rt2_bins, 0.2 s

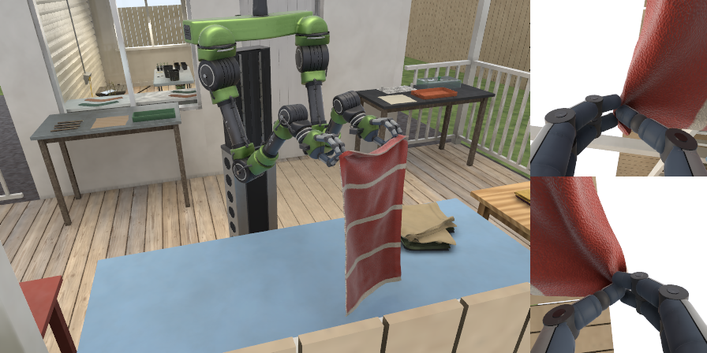R 659 -138 1409, 100 -1 6, -6 1 100, 0, tips 0 -2 140, 12 2 143, -12 7 146. L 661 97 1410, 100 -1 7, 7 0 -100, 0, tips 0 6 142, 12 -6 144, -12 -6 145. Base. Camera 1396 -851 1857, -76 47 -45, 54 84 -4

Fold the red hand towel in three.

0 128 128 128 128 128 128 255 128 128 128 128 128 128 128 128 128 128 129 128 128 128 128 254 128 128 128 128 128 128 128 128 128 105 88 119
